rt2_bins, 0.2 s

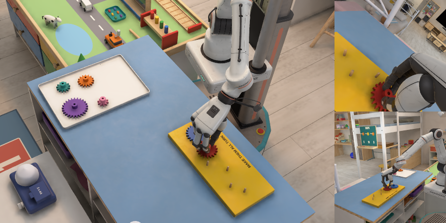R 360 515 59, 1 3 -100, 94 35 2, 13, tips 21 49 176, 34 83 179, 9 84 178, -15 61 79, -31 60 72. Camera 949 1374 1455, -28 -58 -77, -93 37 5

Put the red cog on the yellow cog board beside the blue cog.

0 127 128 125 128 128 128 255 128 128 128 128 128 128 128 128 128 128 128 128 128 128 128
